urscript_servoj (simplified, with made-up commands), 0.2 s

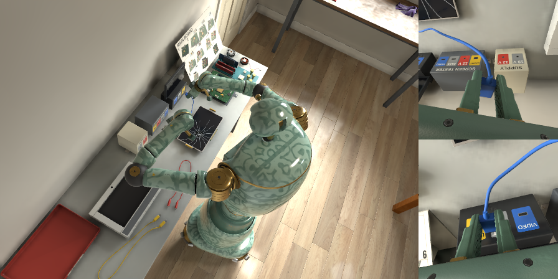R joints 63 26 -64 77 73 -83 50, 618 -145 89, 39 14 -91, -33 95 0, 19. L joints 85 45 -75 130 107 -120 122, 432 164 250, 39 0 -92, 0 100 0, 19. Torso joints 368. Base. Camera -126 690 1525, 27 -43 -86, -67 -72 15
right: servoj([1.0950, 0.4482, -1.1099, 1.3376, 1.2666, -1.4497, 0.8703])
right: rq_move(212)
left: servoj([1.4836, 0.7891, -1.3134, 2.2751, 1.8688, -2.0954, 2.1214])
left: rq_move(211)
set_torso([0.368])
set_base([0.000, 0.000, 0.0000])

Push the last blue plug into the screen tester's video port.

right: servoj([1.0899, 0.4385, -1.1061, 1.3012, 1.2560, -1.4110, 0.8211])
right: rq_move(255)
left: servoj([1.4827, 0.7897, -1.3127, 2.2750, 1.8685, -2.0946, 2.1201])
left: rq_move(232)
set_base([0.000, 0.000, 0.0002])
